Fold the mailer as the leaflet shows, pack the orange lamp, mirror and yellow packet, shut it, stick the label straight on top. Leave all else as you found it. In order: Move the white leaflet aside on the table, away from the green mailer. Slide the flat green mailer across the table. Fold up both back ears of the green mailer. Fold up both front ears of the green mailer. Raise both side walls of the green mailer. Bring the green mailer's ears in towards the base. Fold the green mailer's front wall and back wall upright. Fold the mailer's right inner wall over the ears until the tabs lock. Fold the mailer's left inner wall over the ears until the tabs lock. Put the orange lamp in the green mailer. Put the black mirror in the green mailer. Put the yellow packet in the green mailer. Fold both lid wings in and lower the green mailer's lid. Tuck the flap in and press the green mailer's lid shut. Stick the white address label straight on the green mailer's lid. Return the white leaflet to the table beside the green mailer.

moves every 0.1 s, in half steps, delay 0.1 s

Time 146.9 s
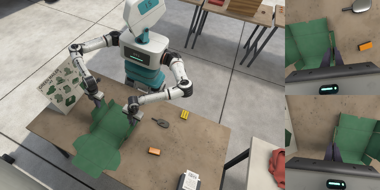C552 R429769432505600497587494451016e393698501 L494769396495600502587505451027e569685409

R482432518496500496520 L526430495500500504516e535470512
R520470538491500509500 L520470538488500503500
R559526562486500518500 L522528582478498504500
R576552575482502520500e490504523 L522554602474498505500
R578554574482502520500 L521554604473498507500e512500503
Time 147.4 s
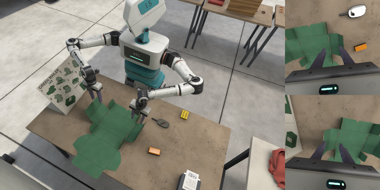C552 R432763444501599486587492451058e386696514 L503764405488599493587507451058e585682412

R578554574482502520500 L523556606472498505500e483498494
R575558569482500518500 L520560600474500505500
R550580541487500513500 L508580563482500504500
R523596508491502507474 L492596523490498505474
R507594485 L484594498496498502500
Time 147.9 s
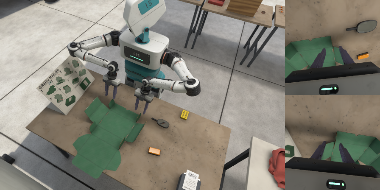C552 R449779459485595471587499451058e390702505 L507779427484595471587500451058e576686409

R500576478500500500460 L483574488498500500460e467546491
R496542484500498500460 L489542489500502500460e482522498
R497512494500498500460 L495514494500502500460
R500500500 L500500500500500500464
L500498500
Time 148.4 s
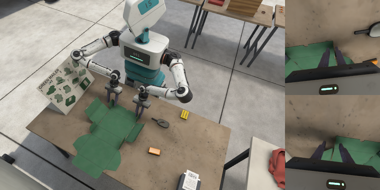C552 R450795456484594470587500451058e393712502 L504796426484594470587499451017e568697407

R500500500500500500461
hold
hold
hold
hold
